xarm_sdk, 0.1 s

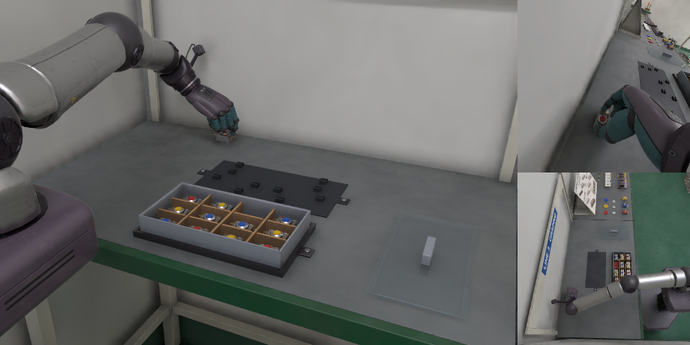R 795 26 30, 34 -5 -94, -14 -99 0, 17, tips 15 24 125, 15 69 126, 6 43 74, -10 40 66, -21 39 60. Camera -325 -510 501, 84 33 -43, 37 -93 0
arm.set_servo_cartesian([794.8, 26.3, 29.7, -180.0, -20.1, -8.0])
arm.set_gripper_position(150)
arm.move_thumb(15.1, 24.5, 124.6)
arm.move_index(15.4, 69.3, 125.5)
arm.move_middle(6.4, 43.5, 73.9)
arm.move_ring(-9.8, 39.8, 65.7)
arm.move_little(-21.5, 39.5, 59.6)

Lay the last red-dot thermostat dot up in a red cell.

arm.set_servo_cartesian([794.0, 26.2, 27.6, -179.9, -20.0, -8.0])
arm.set_gripper_position(139)
arm.move_thumb(15.1, 27.0, 124.6)
arm.move_index(15.1, 68.4, 125.2)
arm.move_middle(6.3, 43.5, 73.5)
arm.move_ring(-9.9, 40.0, 65.4)
arm.move_little(-21.3, 39.5, 59.7)
